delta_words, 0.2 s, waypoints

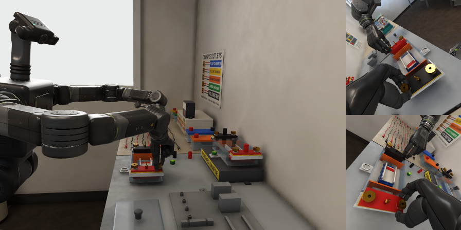R -46 361 892, 0 100 0, 18 0 98, 33, tips 14 22 124, 24 71 125, 6 71 125, -10 41 66, -21 39 59. L -74 363 1140, 0 100 0, -6 0 100, 13, tips 20 -33 124, 24 -64 125, 5 -60 124, -10 -41 57, -22 -42 51. Base. Camera 442, 0 19 98, 100 -3 0

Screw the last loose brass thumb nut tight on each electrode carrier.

R right 0 open 1t500499500i500501500m499500500r500500500l500500500 L left 1 up 1 near 1 cw 12 close 13t493478491i498513495m501506497r500499500l500500500 B500500500
